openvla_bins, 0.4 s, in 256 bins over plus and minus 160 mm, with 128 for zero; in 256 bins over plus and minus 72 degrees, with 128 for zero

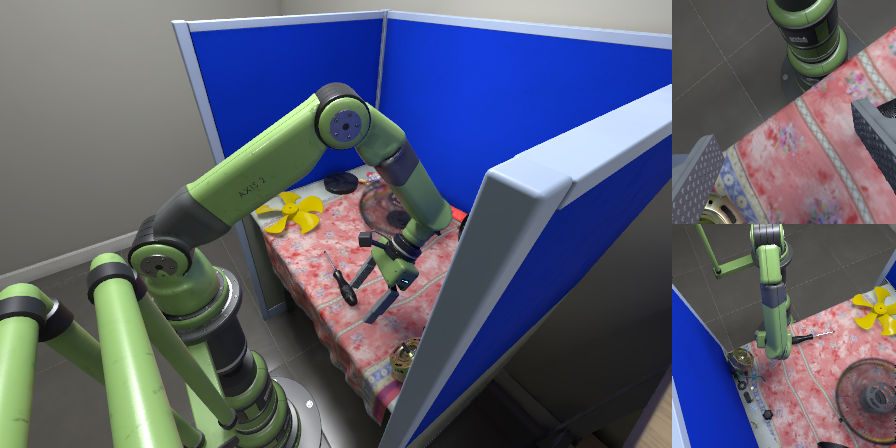R 58 166 620, -53 78 35, -22 -52 83, 91. Camera 645, 0 -76 -65

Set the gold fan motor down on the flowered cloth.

142 144 108 112 82 93 251
